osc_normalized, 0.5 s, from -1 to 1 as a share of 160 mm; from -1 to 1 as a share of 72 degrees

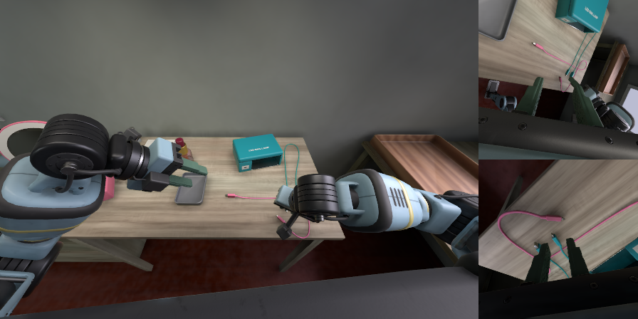R 399 -180 67, 34 -5 -94, 49 86 13, 26. L 422 80 228, 26 -61 -75, 9 -76 65, 46. Base. Head -5 47. Camera 182 -7 536, 68 -6 -73, -9 -100 0

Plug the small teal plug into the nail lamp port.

[-0.002, -0.050, -0.085, -0.102, -0.014, 0.161, 0.53, 0.000, 0.000, 0.000, 0.000, 0.000, 0.000, 0.17, 0.000, 0.000, 0.000, 0.000, 0.000]
